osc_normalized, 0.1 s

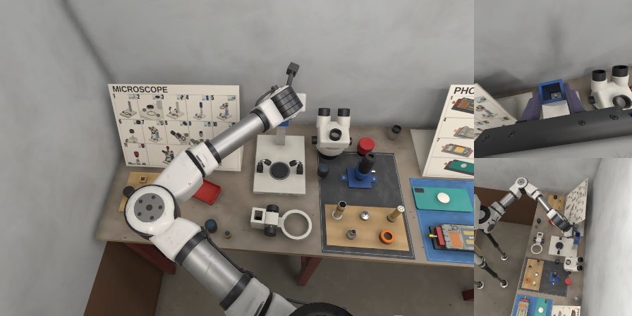R 855 -105 241, 66 -18 -73, -26 -97 1, 40. Base. Camera 268 73 924, 53 -2 -85, -17 -98 -8

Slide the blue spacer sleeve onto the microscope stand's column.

[0.001, -0.001, -0.086, 0.000, 0.000, 0.000, 0.99, 0.000, 0.000, 0.000]
